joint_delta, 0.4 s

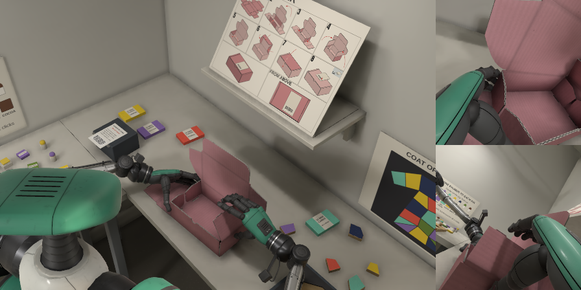R joints 34 36 -28 82 139 -67 -91, 510 -83 912, 9 86 -50, 5 49 87, 96, tips 15 -13 123, 21 103 125, 4 103 125, -13 103 122, -28 101 104. L joints 48 51 -57 86 127 -34 -4, 551 105 839, -19 -86 -48, -98 22 -1, 96, tips 14 23 117, 21 -121 114, 4 -120 118, -12 -114 118, -28 -110 97. Torso joints 222. Base. Camera -201 -534 1972, 60 42 -68, 57 -82 0

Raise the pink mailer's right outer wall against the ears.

R500491503488507488491493t499507502i500494500m500495500r500496500l500496502 L501498498498500499503500t499494502i499504502m500507503r501505502 B500500500
